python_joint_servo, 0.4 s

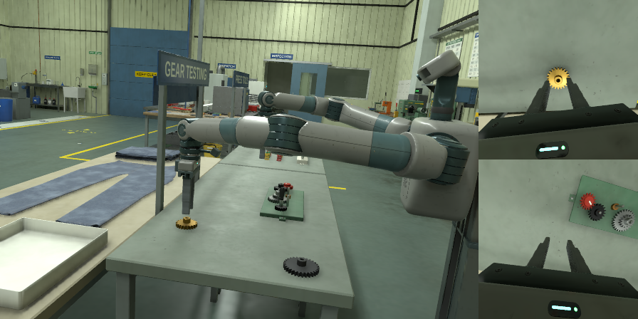R joints 104 39 -98 73 100 -94 19, 717 -324 156, 0 0 -100, -25 97 0, 44. L joints 97 24 -107 50 -76 84 -141, 797 279 63, 0 0 -100, -25 97 0, 44. Torso joints 674. Base. Camera 285 1348 471, 30 -93 -20, -94 -32 7
right.servo_j([1.813, 0.679, -1.710, 1.278, 1.744, -1.637, 0.337])
right.gripper.move(0.044)
left.servo_j([1.701, 0.424, -1.861, 0.873, -1.329, 1.461, -2.464])
left.gripper.move(0.044)
torso.move(0.674)
base.move(0.000, 0.000, 0.000)

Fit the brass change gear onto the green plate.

left.servo_j([1.686, 0.421, -1.862, 0.868, -1.333, 1.448, -2.466])
